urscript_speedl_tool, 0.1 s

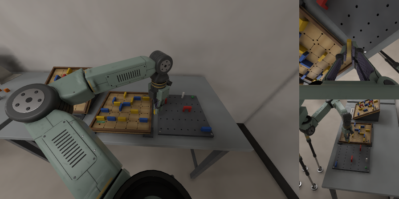R 39 396 371, 0 100 0, 68 0 -74, 11. Base. Camera 495, 0 67 74, 100 0 0

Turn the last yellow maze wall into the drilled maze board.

speedl(in_tool([-0.106, -0.138, -0.001, -0.01, 0.01, -0.69]), a=5)
rq_move(255)
set_base([0.000, 0.000, 0.00])
